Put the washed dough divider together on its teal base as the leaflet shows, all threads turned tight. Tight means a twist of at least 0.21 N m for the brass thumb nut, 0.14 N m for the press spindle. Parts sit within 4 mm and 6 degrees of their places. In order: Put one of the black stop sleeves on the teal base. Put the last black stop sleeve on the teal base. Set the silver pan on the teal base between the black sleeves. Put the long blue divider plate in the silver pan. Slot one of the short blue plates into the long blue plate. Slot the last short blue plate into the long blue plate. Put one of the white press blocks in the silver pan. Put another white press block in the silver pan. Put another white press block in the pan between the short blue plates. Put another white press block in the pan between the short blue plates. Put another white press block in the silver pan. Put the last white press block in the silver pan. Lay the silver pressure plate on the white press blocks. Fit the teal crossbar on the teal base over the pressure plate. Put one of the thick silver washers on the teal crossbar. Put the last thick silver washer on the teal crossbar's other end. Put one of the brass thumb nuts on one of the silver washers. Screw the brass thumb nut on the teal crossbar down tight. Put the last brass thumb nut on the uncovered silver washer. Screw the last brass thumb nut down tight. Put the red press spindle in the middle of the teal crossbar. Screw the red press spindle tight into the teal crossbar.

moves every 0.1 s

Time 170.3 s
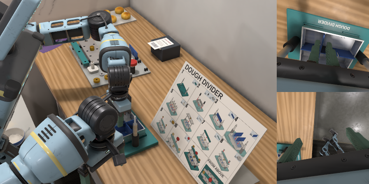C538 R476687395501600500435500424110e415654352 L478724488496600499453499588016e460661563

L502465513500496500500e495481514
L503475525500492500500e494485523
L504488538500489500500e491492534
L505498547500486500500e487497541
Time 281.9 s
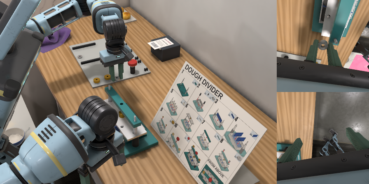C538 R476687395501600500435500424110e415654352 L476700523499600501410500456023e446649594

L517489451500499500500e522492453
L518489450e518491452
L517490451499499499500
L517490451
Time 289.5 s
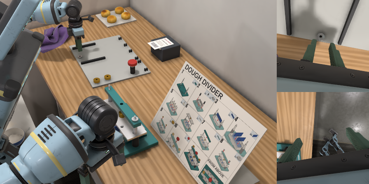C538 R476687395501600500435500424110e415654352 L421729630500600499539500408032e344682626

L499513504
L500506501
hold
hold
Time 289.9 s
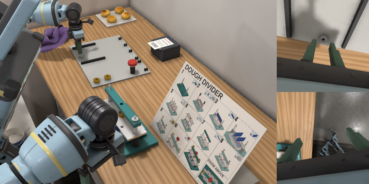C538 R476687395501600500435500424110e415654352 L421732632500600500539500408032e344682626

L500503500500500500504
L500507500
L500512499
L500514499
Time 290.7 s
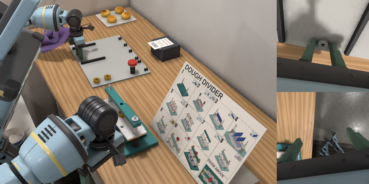C538 R476687395501600500435500424110e415654352 L421741631500600500540500408036e344683625

hold
L500501500
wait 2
L500500500500500500464
hold
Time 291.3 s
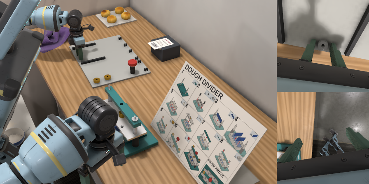C538 R476687395501600500435500424110e415654352 L421741631500600500540500408036e344683625

hold
hold
hold
hold
L500497499
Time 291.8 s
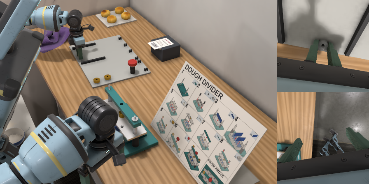C538 R476687395501600500435500424110e415654352 L421741631500600500540500408022e344683625

L501493499
L503488493
L507483483
L512481473
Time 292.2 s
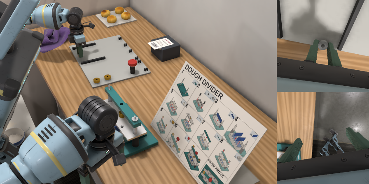C538 R476687395501600500435500424110e415654352 L423735626500600501540501408022e345682626

L516482463500499501500e519496509
L518483457e526496510
L519484455500499500500e530496510
L520484455
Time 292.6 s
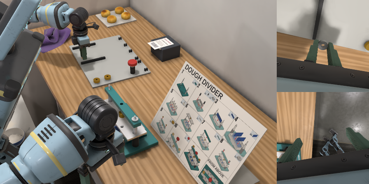C538 R476687395501600500435500424110e415654352 L431728608499600502541502409022e356680630

L519486455499499500500
L519485454
L519485454499499500500
L519485454
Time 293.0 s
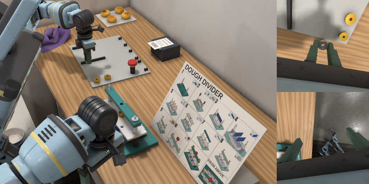C538 R476687395501600500435500424110e415654352 L439722588499600501543501410022e374674634

L519485455499499500500
L519485455500499500500
L519485455500499500500e555478488
L520485455499499500500e554477483
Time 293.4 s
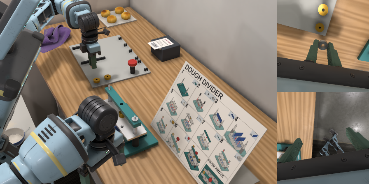C538 R476687395501600500435500424110e415654352 L447715569499600502544502410022e398665631

L520485455499499500500e551476480
L519485455e550478475
L519484454500499499500e547477472
L519485455
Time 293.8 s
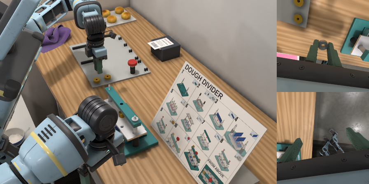C538 R476687395501600500435500424110e415654352 L455709550499600502545502411022e420655621

L519485455499499500500
L519485455
L519485454500499500500e534482461
L518488458e528484463
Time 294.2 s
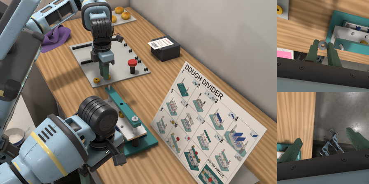C538 R476687395501600500435500424110e415654352 L464702530499600502547502412022e437647605

L516493463
L512498473499499500500
L506503485
L503505493
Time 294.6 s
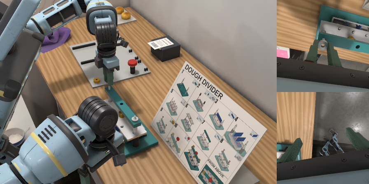C538 R476687395501600500435500424110e415654352 L468702520499600501547502412022e445645594

hold
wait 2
L500501501
L500502501
L500504500
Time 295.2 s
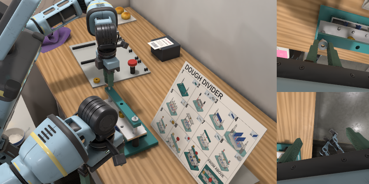C538 R476687395501600500435500424110e415654352 L468703520499600501547501412022e445646593

L500505500500500499500
L500505500
L499503500
L499502500
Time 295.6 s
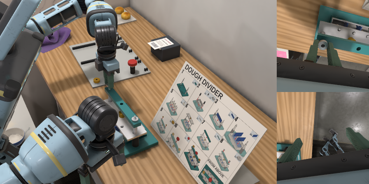C538 R476687395501600500435500424110e415654352 L468705520500600501548501412022e445646594

hold
hold
hold
L500502500
L500504500
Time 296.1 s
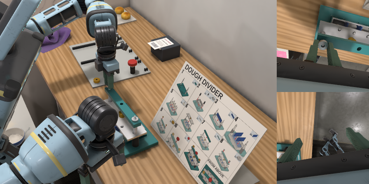C538 R476687395501600500435500424110e415654352 L468705520500600501548501412022e445647594

L500507500
L500508500
L500507500
L500505500
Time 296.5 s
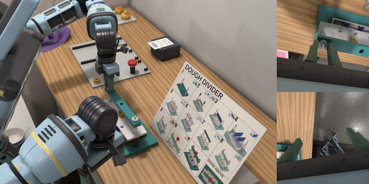C538 R476687395501600500435500424110e415654352 L468708520500600501547501412022e446648594

L500503500
hold
hold
L500501500500500500520
hold
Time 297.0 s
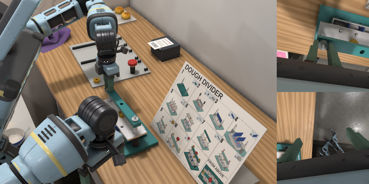C538 R476687395501600500435500424110e415654352 L468709520500600501547501412024e446649594

hold
hold
L500496500
L500488500
